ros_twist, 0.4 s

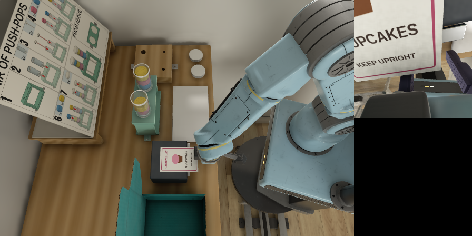R 377 206 36, 0 0 -100, 29 -96 0, 50. Base. Camera 393 413 813, 14 -37 -92, -96 -30 -2

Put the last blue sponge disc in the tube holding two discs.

twist: {linear: {x: 0.002, y: -0.005, z: -0.024}, angular: {x: 0.00, y: 0.00, z: 0.00}}
gripper: {position: 0.050}
cmd_vel: {linear: {x: 0.000, y: 0.000}, angular: {z: 0.000}}
